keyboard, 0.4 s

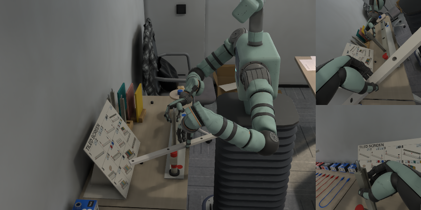R 35 882 1417, -4 53 -84, -100 2 6, 15, tips 13 27 104, 19 55 104, 3 54 103. L 69 814 1141, 0 100 0, 45 0 -89, 17, tips 12 -27 106, 18 -56 105, 4 -57 107. Base. Camera 1146, -2 49 87, 100 4 0

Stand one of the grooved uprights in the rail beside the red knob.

R> f4 s1 x15 thumb 0 -6 1 index 1 3 1 middle 0 3 1 L> x15
